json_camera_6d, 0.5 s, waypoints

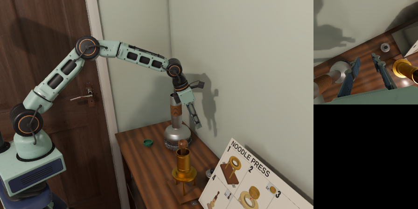R 180 75 1311, 39 81 43, 15 41 -90, 44. Camera 876, -8 -90 -43
{"arm": {"position": [0.180, 0.075, 1.311], "rotation": [0.908, -0.418, -0.034, 0.154, 0.407, -0.900], "gripper": 0.044}}

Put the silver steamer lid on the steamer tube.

{"arm": {"position": [0.246, 0.252, 1.255], "rotation": [0.927, -0.275, -0.253, -0.119, 0.424, -0.898], "gripper": 0.044}}
